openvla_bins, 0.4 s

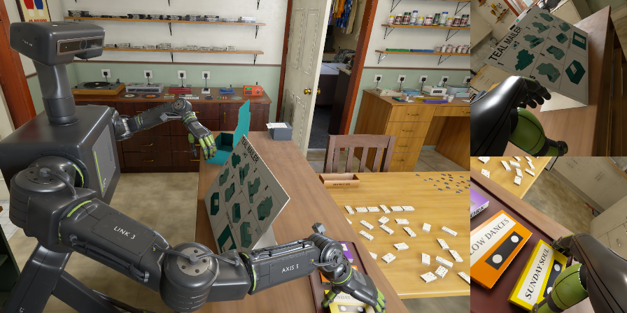R 288 370 717, -2 88 48, 100 3 -1, 96, tips 15 -15 122, 21 108 123, 4 107 125, -13 106 121, -28 102 104. L -139 -5 1158, 13 96 26, -65 -12 75, 72, tips 15 -3 124, 21 -90 125, 4 -90 125, -13 -91 122, -27 -92 108. Base. Camera 1538, 3 -90 -44

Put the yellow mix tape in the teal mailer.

129 113 119 128 126 127 245 128 127 128 128 128 128 128 128 128 128 128 128 128 128 128 129 128 128 128 128 128 191 128 128 128 128 128 128 128 128 128 128 128 128 128 128 128 128 128 128
